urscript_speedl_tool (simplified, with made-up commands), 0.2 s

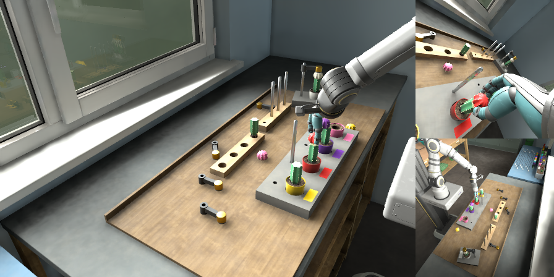R 261 473 772, 0 100 0, 9 0 100, 26, tips 11 20 104, 20 59 105, 5 58 105. Base. Camera 615, -3 52 86, 100 5 0

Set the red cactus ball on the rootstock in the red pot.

speedl(in_tool([-0.001, 0.000, 0.013, 0.00, 0.00, 0.00]), a=5)
rq_move(220)
set_thumb([0.008, 0.004, 0.000])
set_index([0.000, 0.000, 0.000])
set_middle([0.000, 0.000, 0.000])
set_base([0.000, 0.000, 0.00])
